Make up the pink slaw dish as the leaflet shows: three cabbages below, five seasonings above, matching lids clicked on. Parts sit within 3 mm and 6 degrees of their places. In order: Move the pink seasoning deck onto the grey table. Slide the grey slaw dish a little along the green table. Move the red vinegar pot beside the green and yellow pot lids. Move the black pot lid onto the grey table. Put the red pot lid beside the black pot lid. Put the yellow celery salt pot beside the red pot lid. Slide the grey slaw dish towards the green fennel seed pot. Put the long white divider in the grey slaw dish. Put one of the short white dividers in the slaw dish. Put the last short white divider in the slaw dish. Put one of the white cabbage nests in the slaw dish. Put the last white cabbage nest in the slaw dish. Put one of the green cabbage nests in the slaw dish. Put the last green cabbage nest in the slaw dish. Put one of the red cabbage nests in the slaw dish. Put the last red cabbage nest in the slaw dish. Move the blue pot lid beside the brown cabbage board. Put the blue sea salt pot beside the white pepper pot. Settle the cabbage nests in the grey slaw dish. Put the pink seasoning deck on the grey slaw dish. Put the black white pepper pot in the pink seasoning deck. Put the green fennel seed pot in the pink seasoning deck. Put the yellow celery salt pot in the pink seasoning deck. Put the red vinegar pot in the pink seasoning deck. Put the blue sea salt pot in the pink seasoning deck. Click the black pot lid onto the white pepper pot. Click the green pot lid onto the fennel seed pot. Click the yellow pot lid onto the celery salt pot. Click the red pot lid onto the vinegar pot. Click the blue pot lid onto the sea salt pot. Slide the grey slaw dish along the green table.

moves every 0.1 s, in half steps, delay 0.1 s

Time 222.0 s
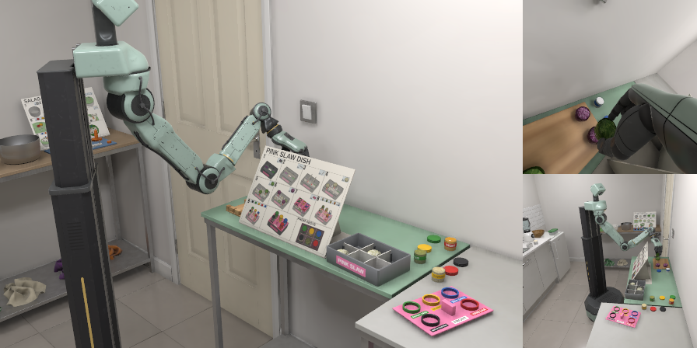C519 R530686786503600498593496464026t519525648i519588650m508552581r487550571e444677746

R552452422499500502500
R553456420499498502500
R555458419
R557460420
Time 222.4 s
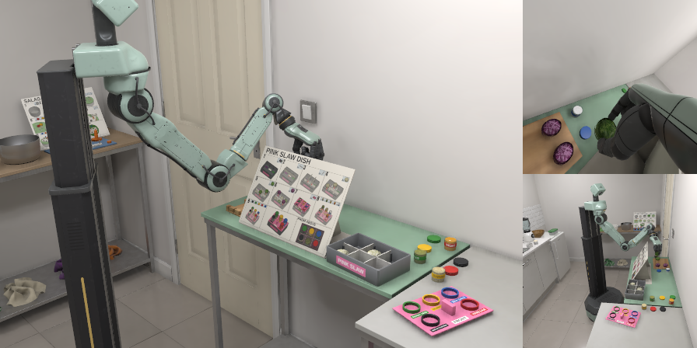C519 R541675769502600498593497464026t519525648i519588650m508552581r487550571e454673741

R559462420
R561466421498502499500
R563468421500504500500
R565470422501504498500
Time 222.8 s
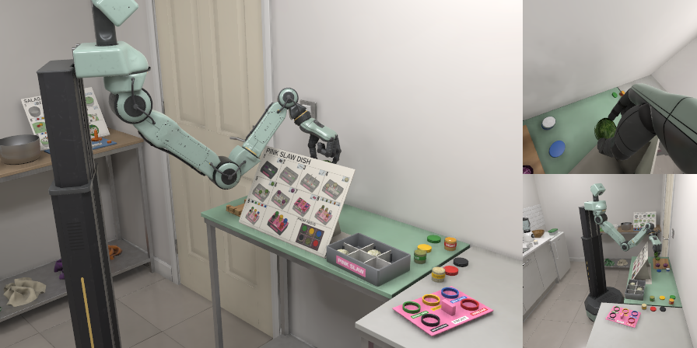C519 R554666750502600497593497464026t519525648i519588650m508552581r487550571e464667733

R563472421501504498500
R564474420
R564474420498504499500
R562476419
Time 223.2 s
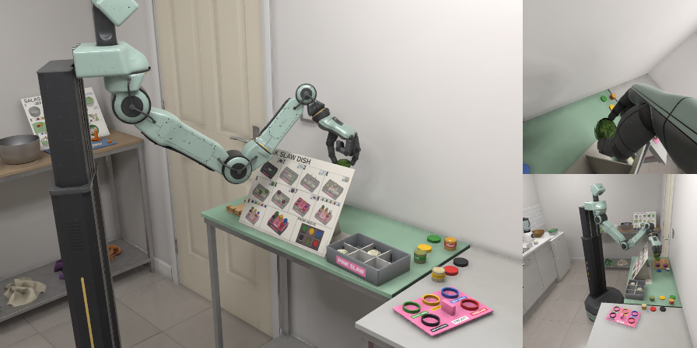C519 R568660732502600498592498461026t519525648i519588650m508552581r487550571e474659725

R560480418501502498500
R557486413
R554492410
R546504408
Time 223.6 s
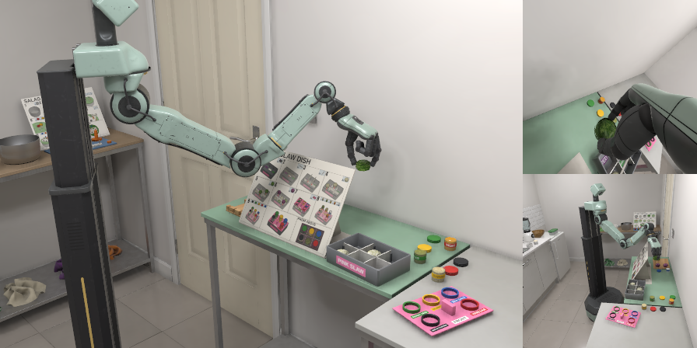C519 R582656713501600497591498460026t519525648i519588650m508552581r487550571e483650714

R535516404501498498500
R518530405501496498500
R500546408501494498500
R483560417501492498500
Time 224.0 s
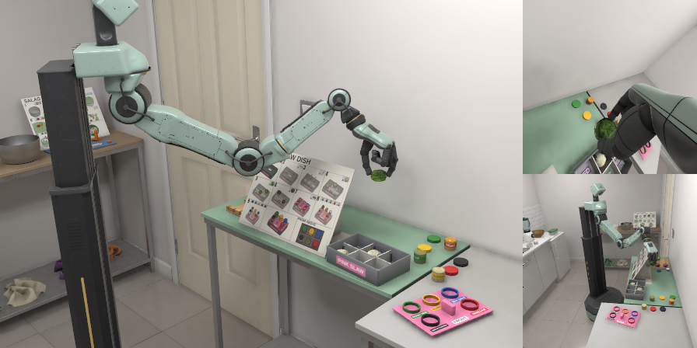C519 R589659692501600498592498461026t519525648i519588650m508552581r487550571e485646702

R471566426501492498500
R463572433501492498500
R459574438501490498500
R456576440501490498500
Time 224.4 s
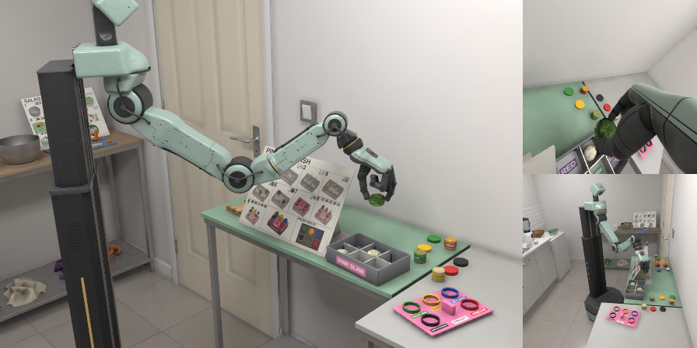C519 R583673675502600499594498467026t519525648i519588650m508552581r487550571e477658692

R458578442500490500500
R459578445500490500500
R460574447500492500500
R469558461502494501500
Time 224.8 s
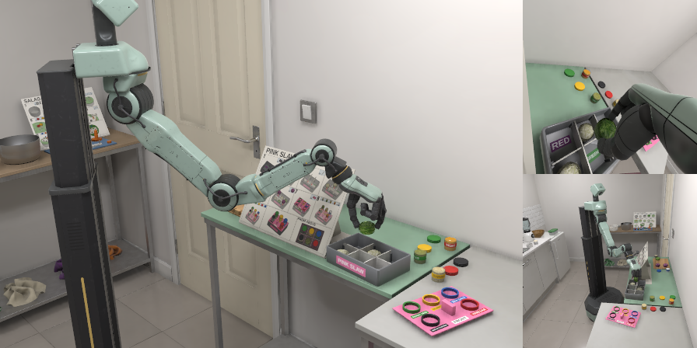C519 R574691662503600499597497475026t519525648i519588650m508552581r487550571e466669685

R479538474502496501500
R490520486500498500500
hold
hold
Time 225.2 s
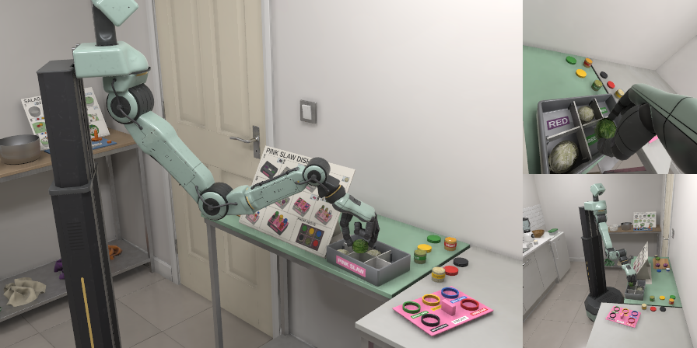C519 R569700655503600500598497478026t519525648i519588650m508552581r487550571e460674683

hold
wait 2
Rt499505499i501495499m500501499
hold
hold
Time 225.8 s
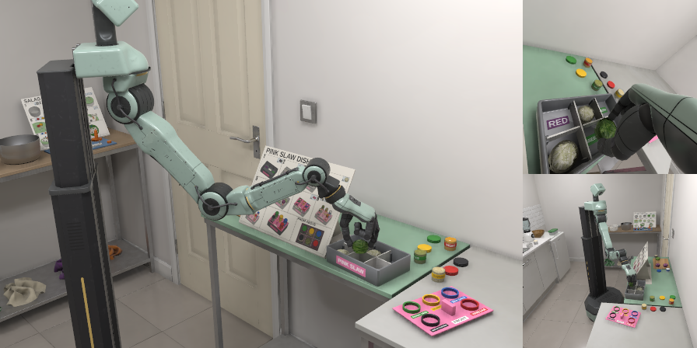C519 R569700655503600500598497478026t519525648i519588650m508553580r487550571e460674683

R501518498
R501536496
R501540498
R501530498
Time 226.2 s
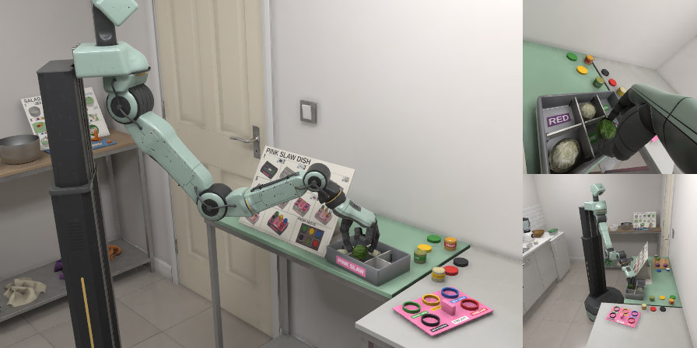C519 R569706655502600500598498478027t518525648i520587649m508553580r487550571e459674683

R500516500
hold
hold
hold
R500502500t501504500i501497500
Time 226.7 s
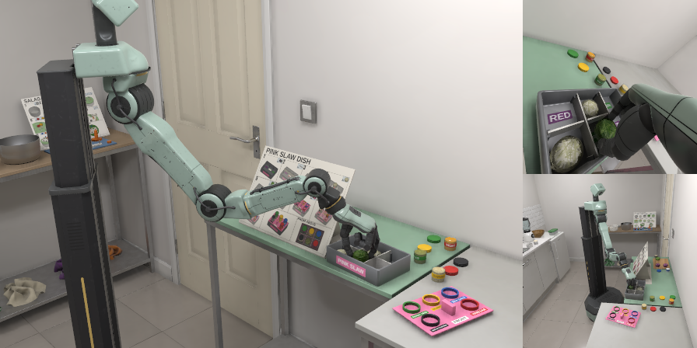C519 R569709655503600500598497478027t518525648i520587649m508553580r487550571e458675683

Rt500501500i500499500
Rt500499500i500501500
hold
Rt500499500
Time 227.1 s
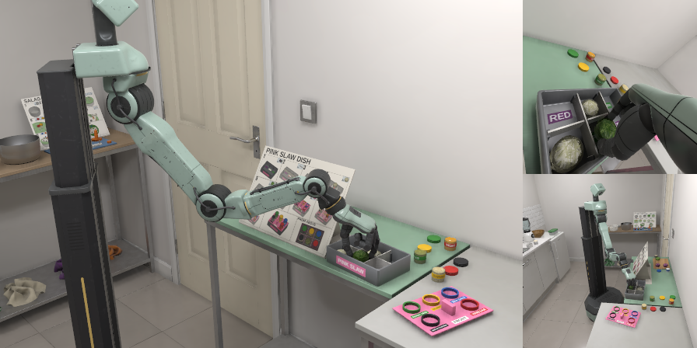C519 R569709655503600500598497478028t518524649i520588650m508553580r487550571e458675683

R500496500
R502478501
R504454506500496500500
R518440529501488504500m500500502r500500502
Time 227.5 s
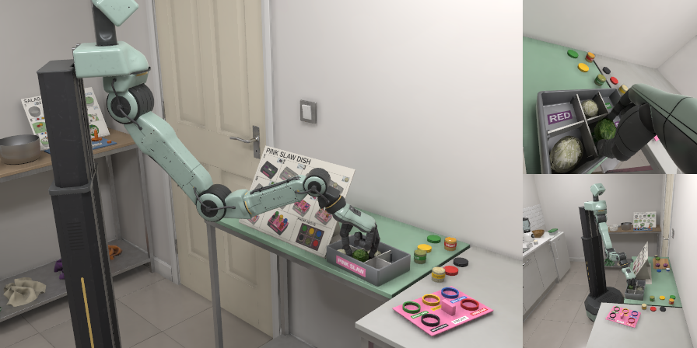C519 R569707655503600500598497478029t518523649i520589650m508553580r487550571e459675683

R533438555503480509500t501499500i500501500m500499505r500499505
R542446572505472512500m500500506r500499506
R545456582504470514500m500499506r500499505
R546460584502472513500m500500505r500500503
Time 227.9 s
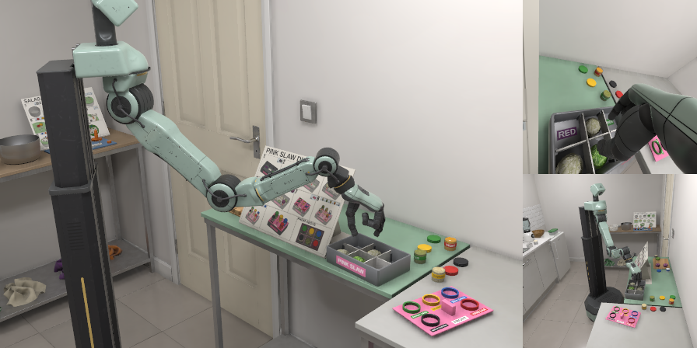C519 R575694666497600502600503493030t519523649i520589650m508553584r487549576e469666684

R546462586502474513500r500500502
R540468591501476511500
R535474595499480508500
R521478599498484508500
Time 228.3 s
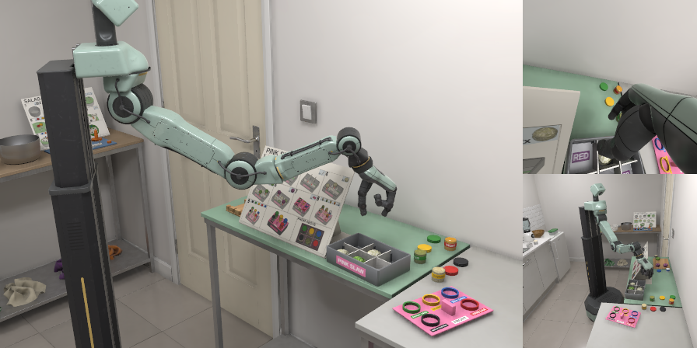C519 R585686685486599501598514514030t519522648i520590650m508553589r487549579e483649689

R506478601496488505500
R485482600496490501500
R469486597496492499500
R457490593497496497500
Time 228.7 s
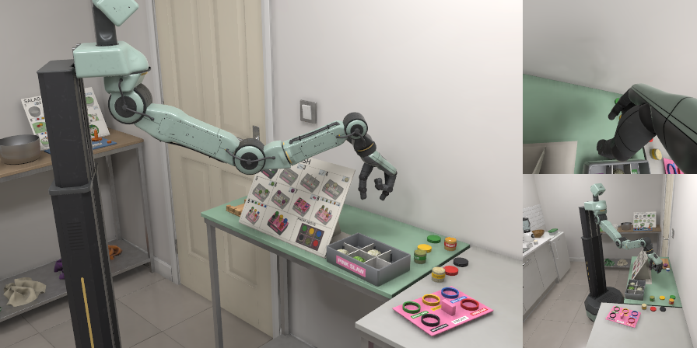C519 R587681707482598496596518523030t519522648i520590650m508553589r487549579e487644700

R450492589497498497500
R445496587497498497500
R441496586497498497500
R438498583499498497500
